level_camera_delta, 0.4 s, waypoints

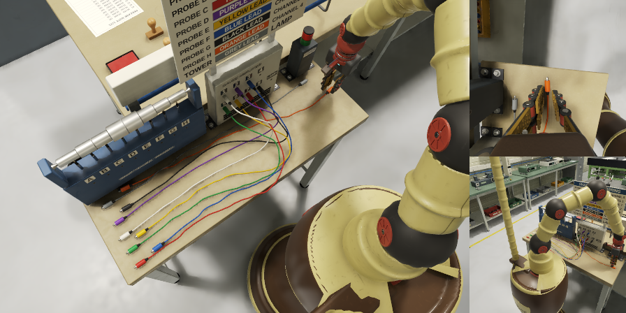R 353 939 681, 4 100 4, 70 0 -72, 19. Camera 986, 2 92 40, 100 -2 0

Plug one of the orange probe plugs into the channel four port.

R501524501499500499500
